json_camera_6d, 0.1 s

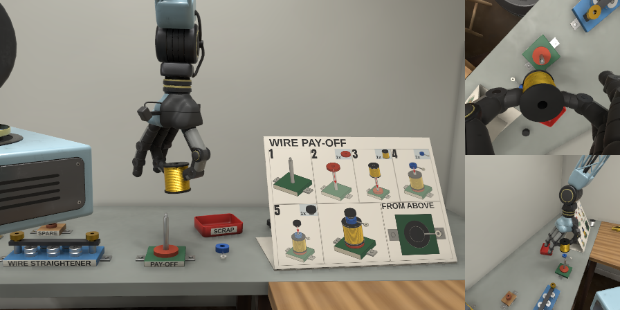R -123 42 938, -4 98 19, -77 -15 62, 46, tips 0 -38 160, 30 94 176, 0 31 161, -30 96 176. Base. Camera 389, 3 -99 -17
{"arm": {"position": [-0.123, 0.042, 0.938], "rotation": [-0.641, 0.122, -0.758, -0.767, -0.154, 0.623], "gripper": 0.046, "thumb": [0.000, -0.038, 0.160], "index": [0.030, 0.094, 0.176], "middle": [0.000, 0.031, 0.161], "ring": [-0.030, 0.096, 0.176]}, "base": [0.000, 0.000, 0.000]}

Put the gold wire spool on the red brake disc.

{"arm": {"position": [-0.127, 0.041, 0.932], "rotation": [-0.646, 0.112, -0.755, -0.762, -0.155, 0.629], "gripper": 0.031, "thumb": [0.000, -0.026, 0.156], "index": [0.030, 0.094, 0.176], "middle": [0.000, 0.014, 0.154], "ring": [-0.030, 0.095, 0.176]}, "base": [0.000, 0.000, 0.000]}
